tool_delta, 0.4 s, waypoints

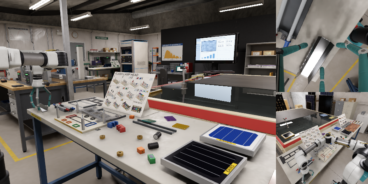R -719 341 1344, -1 100 0, -69 0 -72, 101, tips 0 -57 199, 49 29 200, -49 29 200. Base. Camera 374, 0 18 98, 100 2 0

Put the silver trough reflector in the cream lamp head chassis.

R500500508500500500499t500503500i498499500m502499500 B500500500
